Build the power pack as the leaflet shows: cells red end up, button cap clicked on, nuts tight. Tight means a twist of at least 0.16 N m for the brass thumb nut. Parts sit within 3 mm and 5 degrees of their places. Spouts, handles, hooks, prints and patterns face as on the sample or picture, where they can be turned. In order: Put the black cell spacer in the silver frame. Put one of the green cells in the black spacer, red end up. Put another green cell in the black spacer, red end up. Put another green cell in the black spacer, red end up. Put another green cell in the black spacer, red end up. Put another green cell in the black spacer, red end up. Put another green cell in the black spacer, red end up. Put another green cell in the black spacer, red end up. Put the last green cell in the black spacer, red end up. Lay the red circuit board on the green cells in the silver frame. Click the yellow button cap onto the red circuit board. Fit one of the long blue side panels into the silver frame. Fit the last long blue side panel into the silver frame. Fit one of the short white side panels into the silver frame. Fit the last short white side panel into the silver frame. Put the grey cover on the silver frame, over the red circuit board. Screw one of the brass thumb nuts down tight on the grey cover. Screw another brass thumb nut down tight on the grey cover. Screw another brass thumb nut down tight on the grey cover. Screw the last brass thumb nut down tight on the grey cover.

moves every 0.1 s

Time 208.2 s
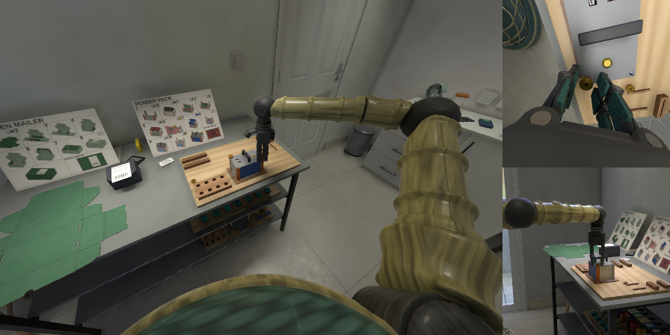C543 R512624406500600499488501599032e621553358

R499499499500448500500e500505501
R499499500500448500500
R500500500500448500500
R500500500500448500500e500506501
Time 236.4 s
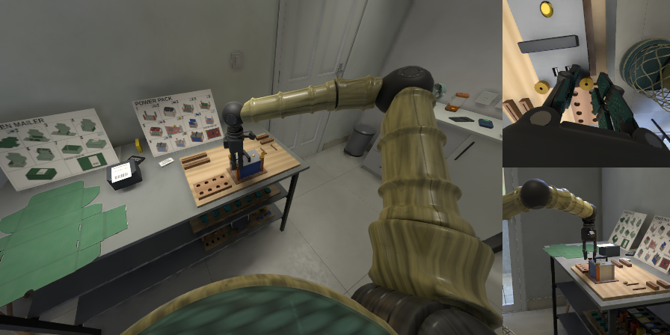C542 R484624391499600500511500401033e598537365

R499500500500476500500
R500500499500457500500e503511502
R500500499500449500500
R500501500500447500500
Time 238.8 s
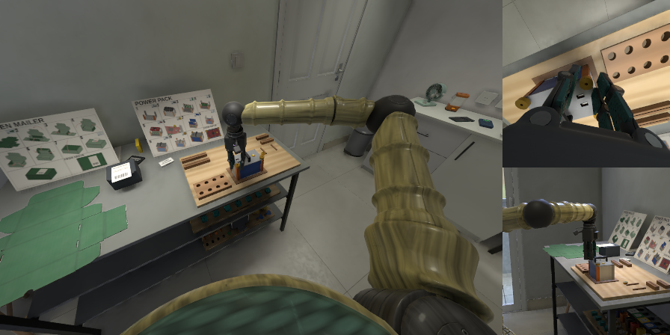C542 R484624391499600500400499503033e602555368

R500500500500447500500e500506501
R500500499501447500500
R499500499501448500500
R499500499500448499500e500506501
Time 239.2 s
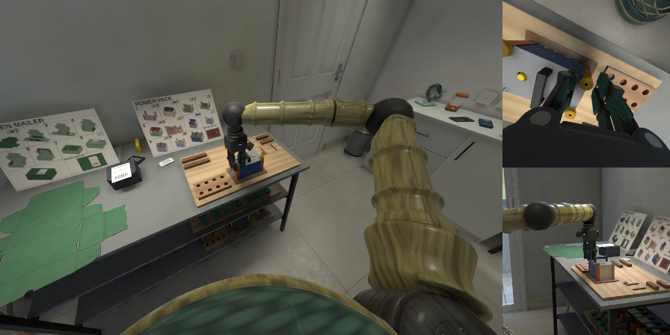C542 R484624391499600500427499432033e602557369

R499499500500449499500
R500500500500463500500
R500499500500483500500
hold
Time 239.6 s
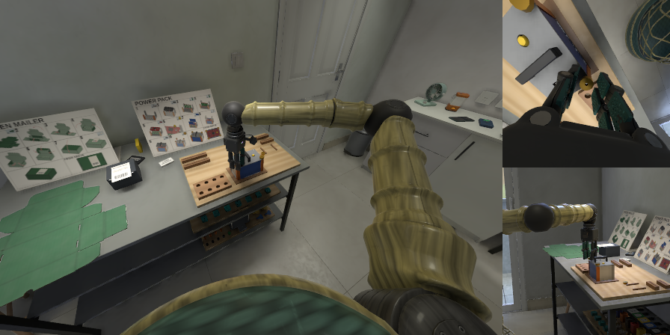C542 R484623391499600500463499407033e602559369

R499500500500500500467
hold
hold
hold
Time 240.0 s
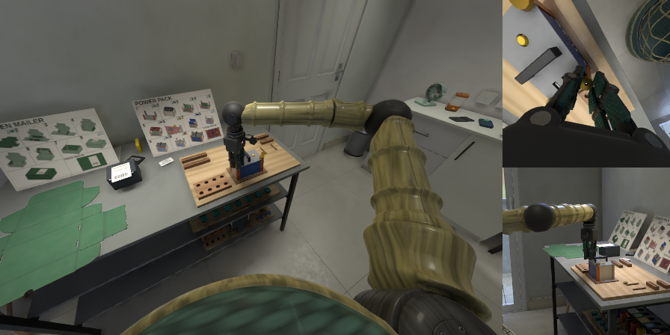C542 R484624391499600500463499407020e602559369

hold
R500500500500513500500
R500500500500534500500e500499500
R500500500500548500500
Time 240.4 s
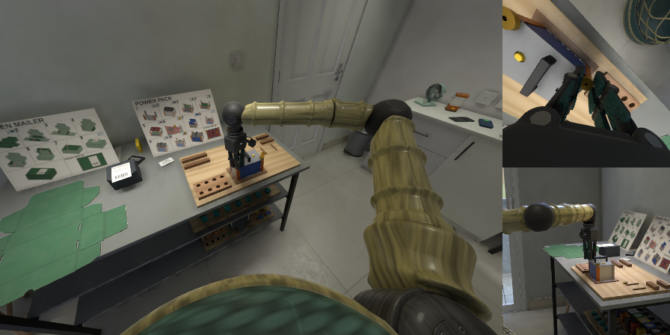C542 R484624391499600500435499424020e602559369

R500500500500552500500
R500500500500553500500e501495499
R500500500500552500500
R500500500500552500500
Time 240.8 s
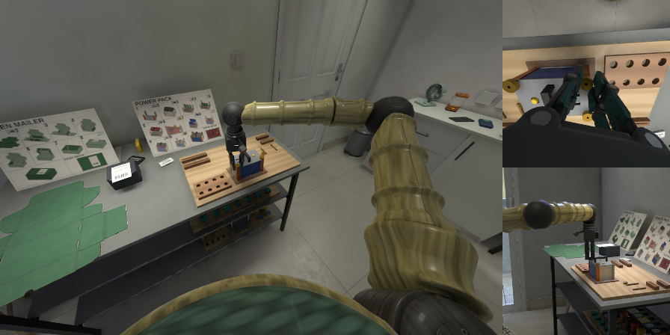C542 R484624391499600500400499492019e602556369

R500500500500552501500e500496499
R500500500500553501500
R500500500500553501500e501497499
R500500500500552501500
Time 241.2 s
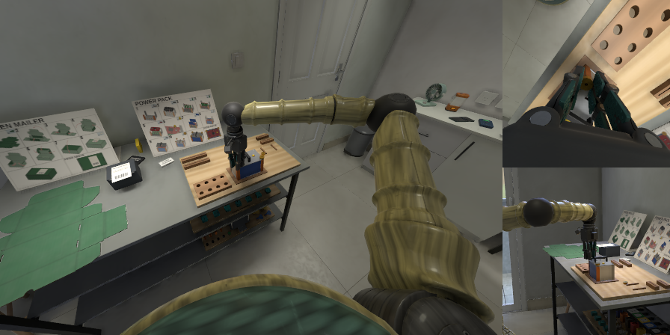C542 R484624391499600500424500565019e602554368

R500500500500553501500
R500500500500553500500e500495499
R500500500500553500500
R500500500500552500500
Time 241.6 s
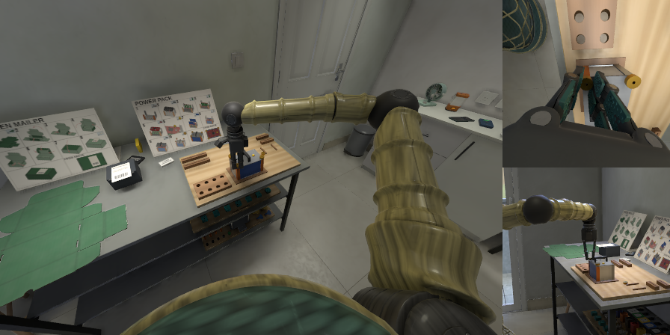C542 R484624391499600500492500600019e602551368

R500500500500552500500e500493499
R500500500500553501500
R500500500500553501500
R500500500500553501500e499495499
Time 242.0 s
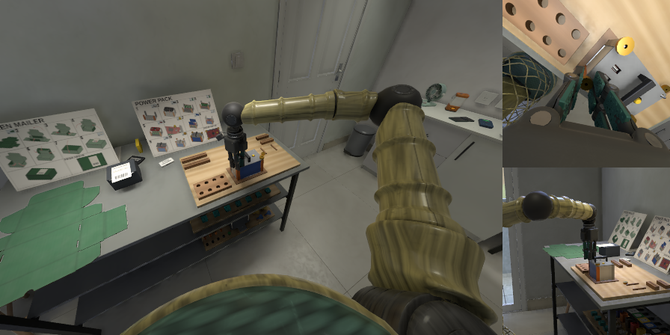C542 R484624391499600500565500576019e601548367

R500500500499552500500
R500500500499552500500
R500500500500552501500e498495499
R500500500500553500500
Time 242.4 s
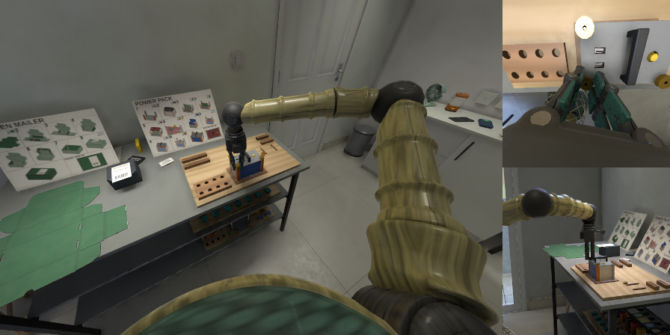C542 R484624391499600500600501509020e601546367

R500500500500553500500
R500500500500553500500e499491498
R500500500500553500500
R500500500500554500500e497493499
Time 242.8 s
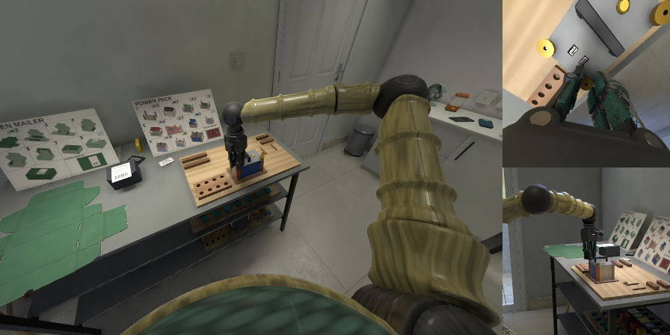C542 R484624391499600500578500437020e600542366

R500499500500546500500
R500499500500526500500
R500499500500510500500
hold
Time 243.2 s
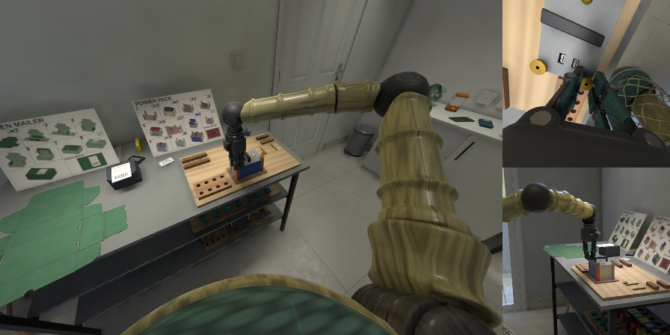C542 R484624391499600500554500416020e599540366

hold
R500499500500514500500
R500499500500526500500
R500499500500531500500
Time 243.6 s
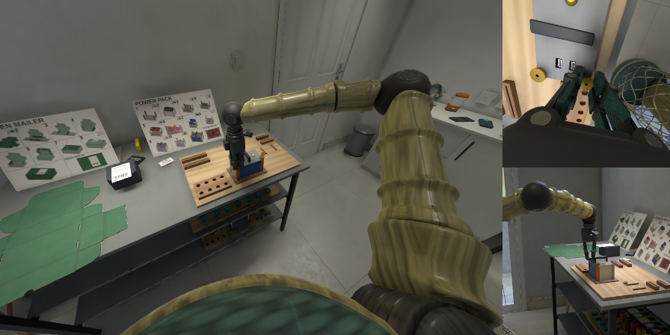C542 R484624391499600500535500406020e599539366

R500499500500529500500
R500499500500520500500e500499500
hold
hold
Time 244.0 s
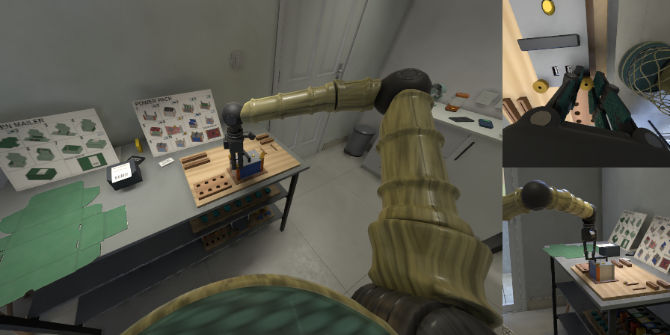C542 R484624391499600500513500401020e599538365

hold
R500500500500502500500
R500500500500503500500
hold
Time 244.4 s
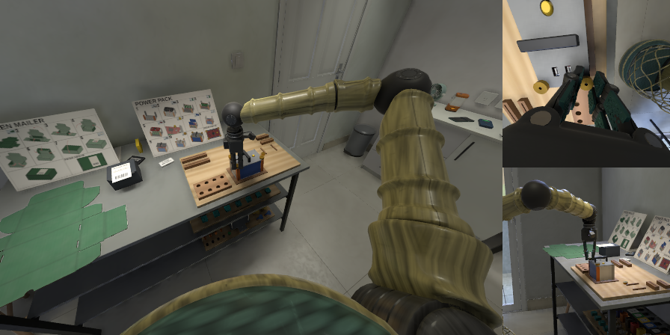C542 R484624391499600500511500401020e599538365

hold
R500500500500502500500
R500500500500503500500
R500500500500503500500
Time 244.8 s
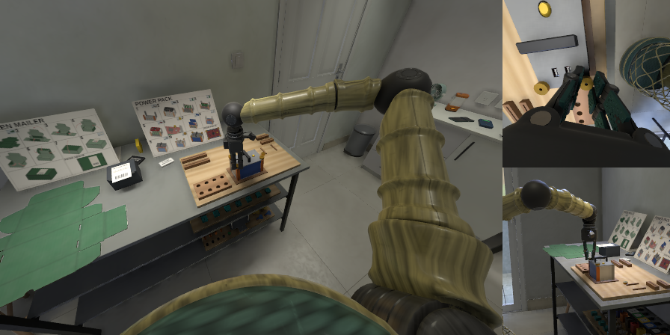C542 R484624391499600500508500400020e599538365

hold
hold
R500500500500500500516
hold
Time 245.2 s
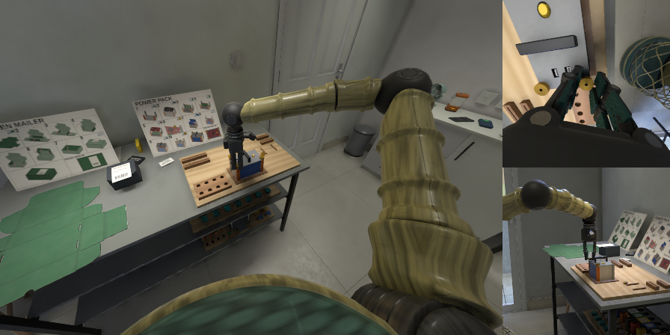C542 R484624391499600499508500400033e599538365

hold
hold
R499499499501489500500
R499499499501469500500
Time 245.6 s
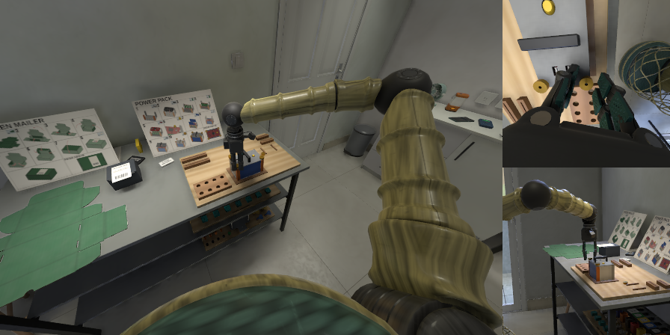C542 R484624391499600500520500402036e599538365

R500500500500455500500
R500500500500450500500e503511502
R500500500500450500500
R500500500500450499500
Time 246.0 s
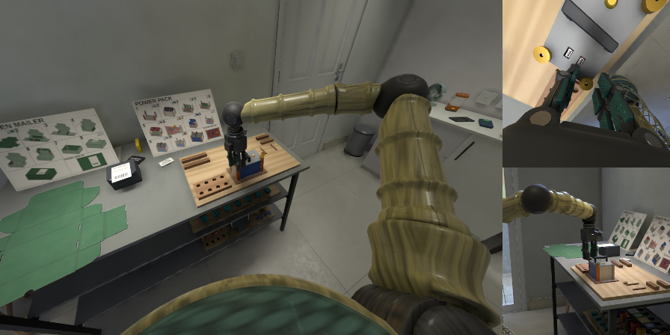C542 R484624391499600500580501441036e600542366

R500500500501449499500e502509502
R499500499501449500500
R500500500500450500500
R500500500500450500500e503509501
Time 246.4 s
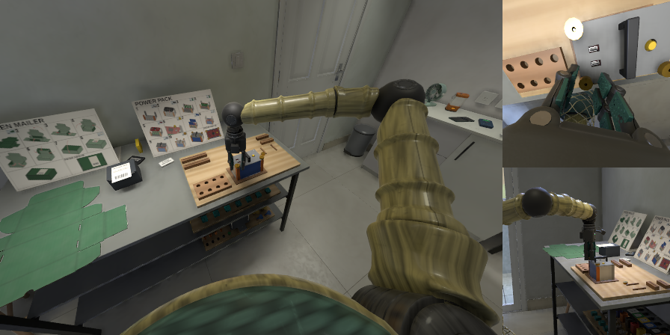C542 R484624391499600500599501512036e600545367

R499499500500450500500
R499499499500450500500
R500500499500449499500e501508502
R500500499501449499500
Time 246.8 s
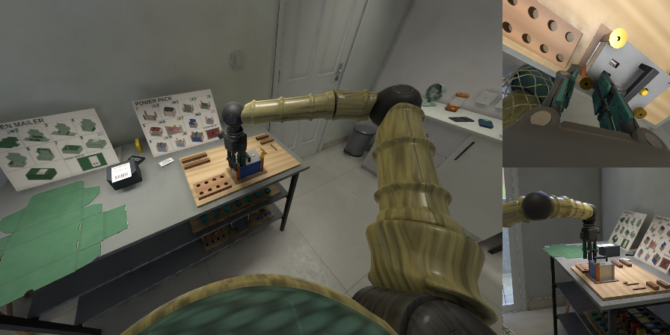C542 R484624391500600500564500577036e601548367

R500500500501449500500
R499500500500450500500
R499500500500450500500e502509501
R499500500500450500500
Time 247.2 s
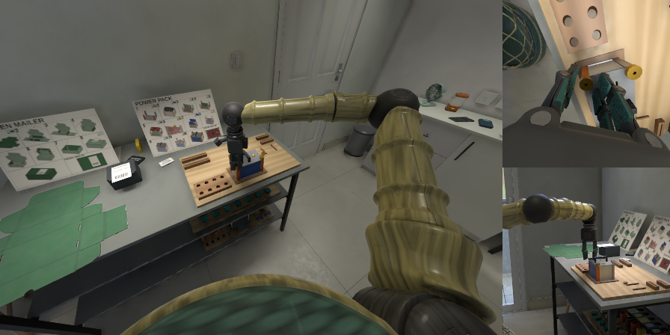C542 R484624391499600500495500600036e602551368

R500500500500461500500
R500499500500481500500
hold
hold
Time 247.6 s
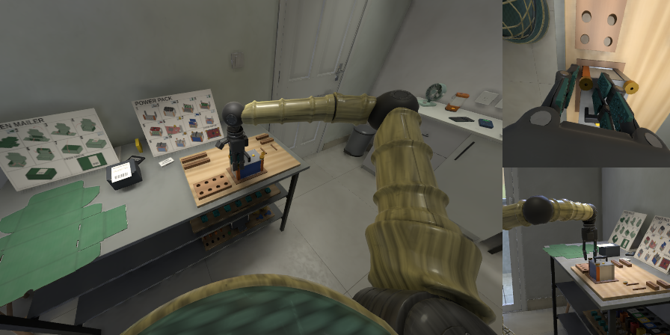C542 R484624391499600500469500595036e602552368

hold
R500495500
R501489501
R504480507500498500500
R510474515500497499500
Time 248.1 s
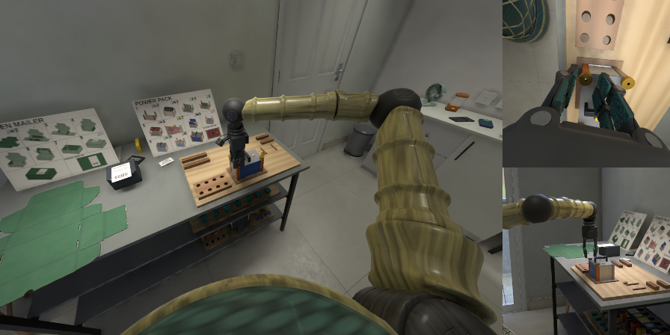C542 R485619392499600500468500595036e603550367

R518476527500495499500e510497495
R524483538500493500500
R527493544500492500500
R528500545500491500500
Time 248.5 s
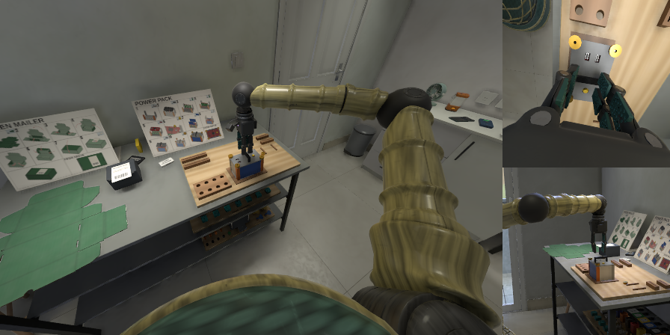C542 R494612407499600499459500591036e607550365

R527506544501491499500
R527512543501492499500
R526519541500492500500
R525526539500492500500
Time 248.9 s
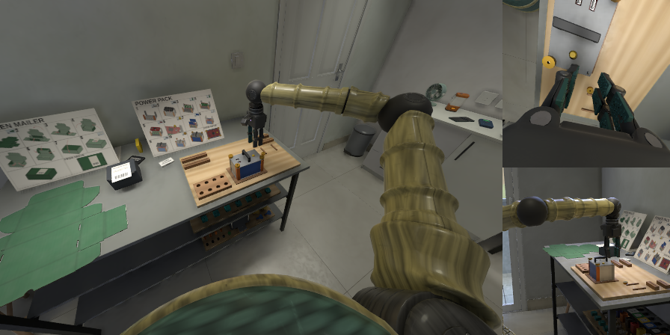C542 R506616426499600499448500585036e609553365

R522533535501493500500e501519503
R517538529501495499500e499522504
R512538519501496499500
R506535511
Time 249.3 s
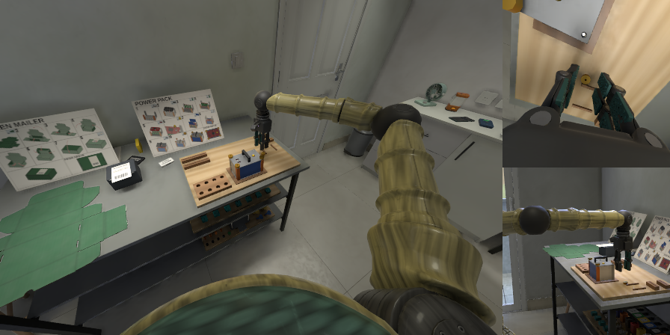C543 R514632439500600499441501580036e608562366

R502525504
R500514501
R499506499
hold
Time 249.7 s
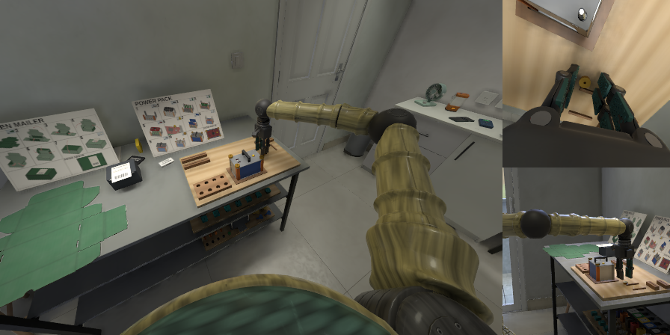C542 R514639440500600500440500580036e608564367

hold
hold
R500503500500497500500
R500508499500495500500
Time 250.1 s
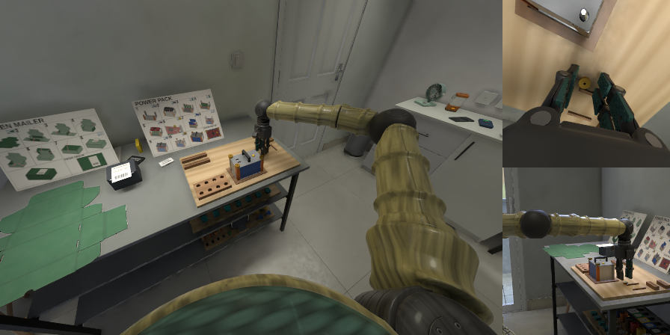C542 R514640440500600500438500579036e608565367

R499514499500496500500
R499515500
R499510500
hold
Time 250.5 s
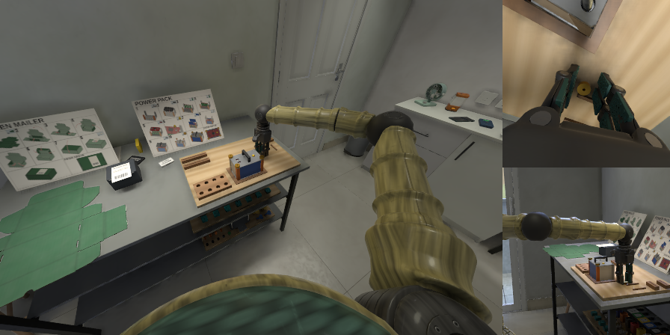C543 R514645440500600500436500577036e608567367

hold
R500499499501500500464
hold
hold
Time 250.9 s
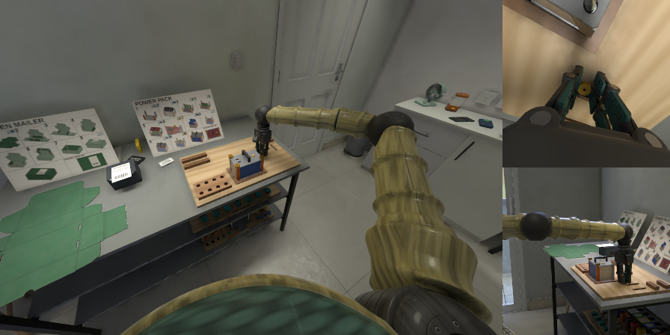C542 R514645440500600501436499577022e608567367

hold
hold
hold
R499494500
R499488499
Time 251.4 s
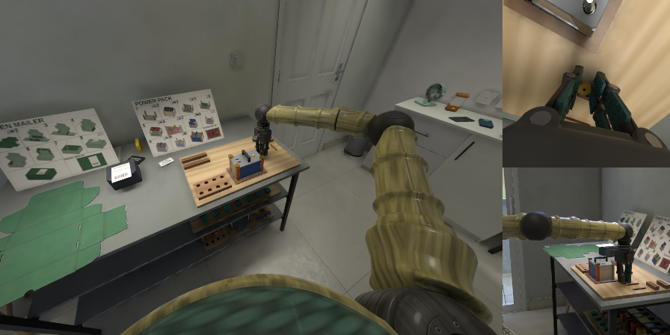C543 R514644440500600500436499577022e608566367

R499476498500496500500
R499467497500492500500
R497466495500487500500
R496472493499483500500
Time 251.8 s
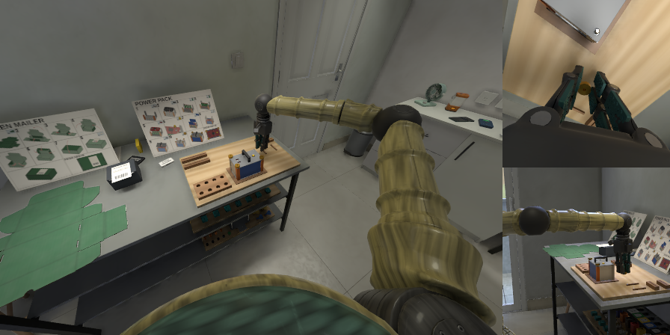C542 R513631438499600501425499567022e609561366

R496478493499480500500e501496499
R496482493500480500500
R496486493500480500500
R496487493500480500500
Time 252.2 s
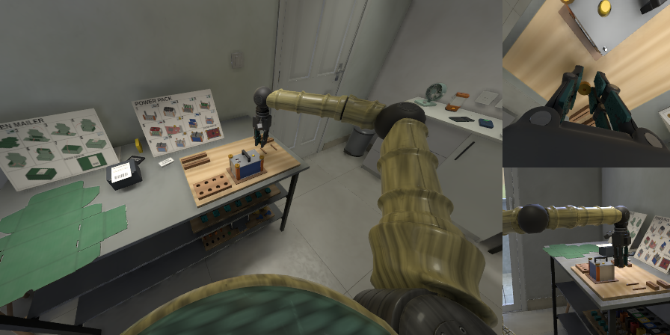C542 R512624435499600500409499541022e610559365

R496489493500480499500
R496490493500481499500
R495491493500481500500
R496492493500480500500
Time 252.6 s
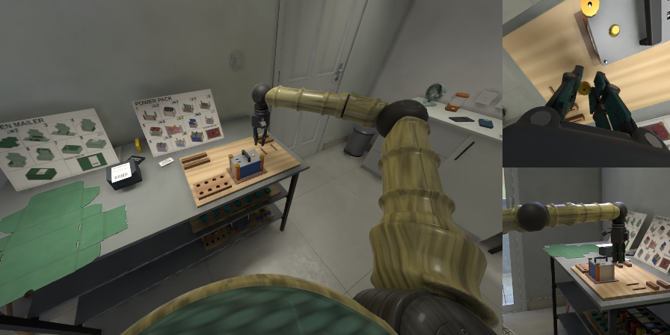C542 R510620432499600500401499513022e610557365

R496493492500480500500
R496494492500481500500
R496495493500481500500
R496496493499480500500e501503500
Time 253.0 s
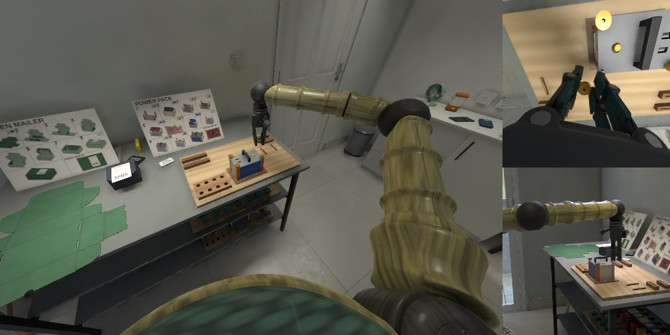C542 R509617429499600500401499484022e610556365

R496496493499480500500
R496497493500480500500
R495497493500480500500
R495497492500480500500
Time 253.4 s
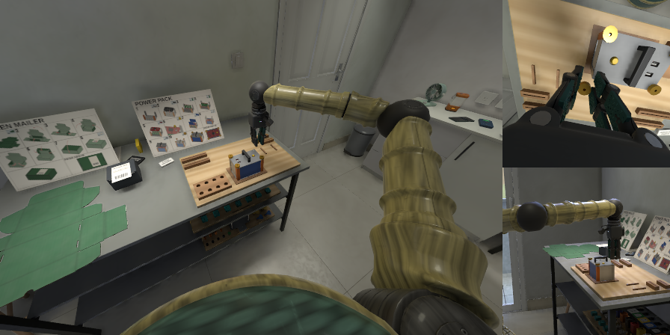C542 R507616426499600500411499455022e611557365

R496498493500481500500
R497500493500481500500
R496502493500481500500
R496503493500482500500
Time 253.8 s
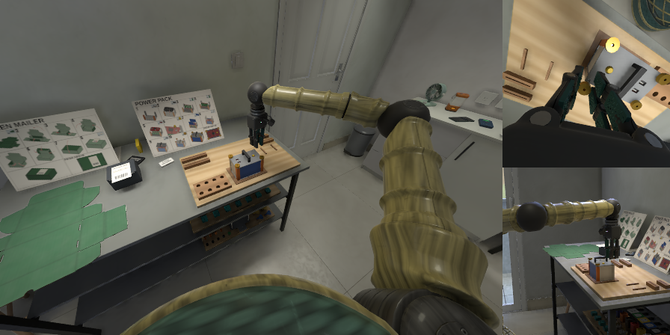C542 R506617423499600500427499431022e611557365

R497505495500485500500
R498507496500489500500
R499507498e500507501
R499506499
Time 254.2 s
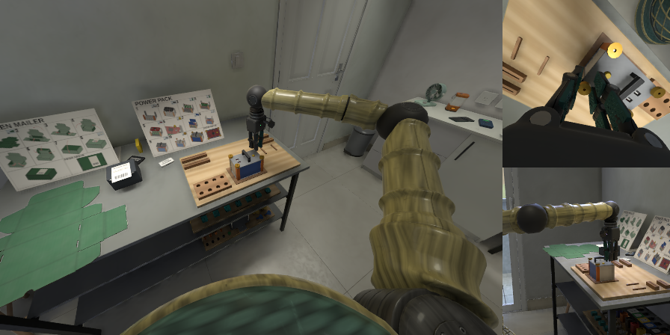C542 R505620422499600500437499423022e611559365

R499504500500500500500
hold
hold
hold
R500502499
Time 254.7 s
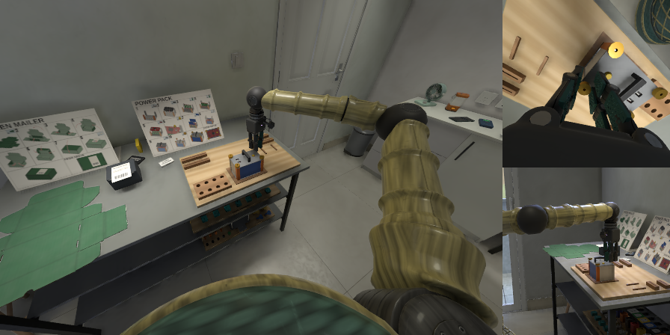C542 R505620422499600500437499422022e611560365

R500504499501500501500
R500504499
R500502500500500500500
R500502500
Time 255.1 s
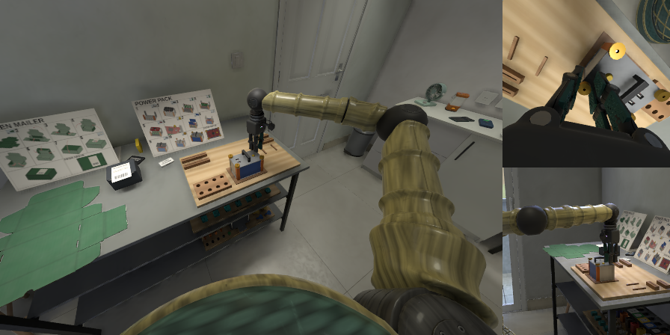C542 R505622422499600500437499422022e611560365

R499502500
R500502499
R500502499
hold
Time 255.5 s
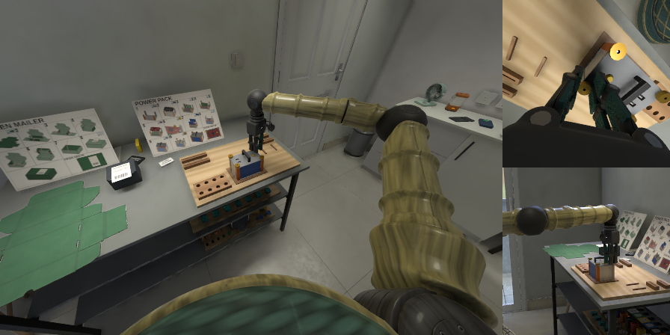C542 R505623422499600500437499422022e611561365

R499501500
hold
hold
R500500500500500500511
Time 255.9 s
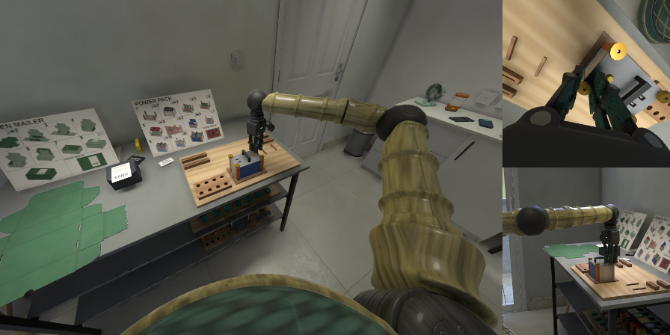C542 R505623422499600500437499422022e611561365

hold
hold
hold
hold
R498499500
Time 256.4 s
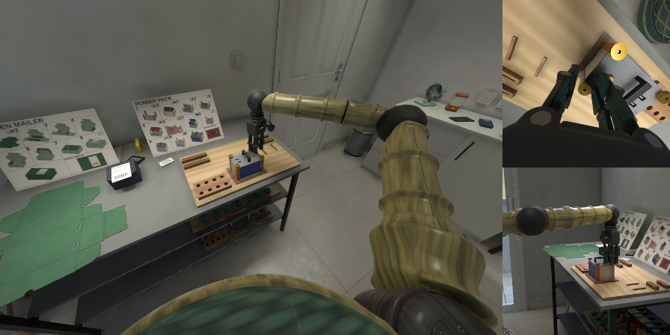C542 R505623422499600500437499422033e611561365

R495500502
R494500504
R494500504
R496499502
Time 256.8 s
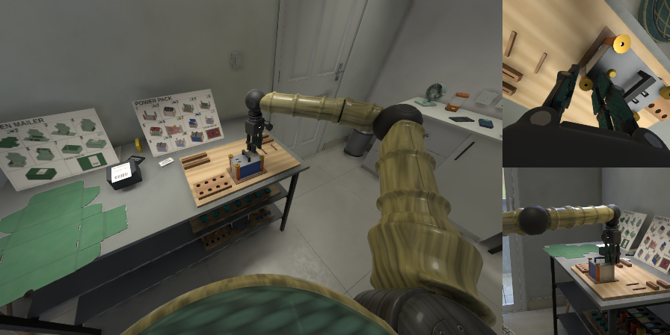C542 R503623424499600500437499422033e609561366

hold
R500499500500500500467
hold
hold
